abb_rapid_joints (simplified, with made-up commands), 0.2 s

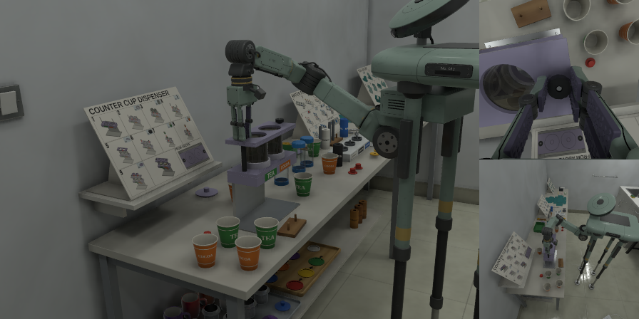R joints -6 119 -73 85 -61 106 -85, 505 407 325, -1 1 -100, -8 100 1, 27. Torso joints 607. Base. Camera -551 1386 682, 71 -64 -29, -68 -73 -4
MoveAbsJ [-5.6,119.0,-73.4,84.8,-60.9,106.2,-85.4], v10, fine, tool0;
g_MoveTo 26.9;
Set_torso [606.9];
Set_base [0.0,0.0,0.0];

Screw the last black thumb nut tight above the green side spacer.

MoveAbsJ [-5.2,119.8,-74.2,84.7,-60.7,106.0,-57.7], v20, fine, tool0;
g_MoveTo 9.9;
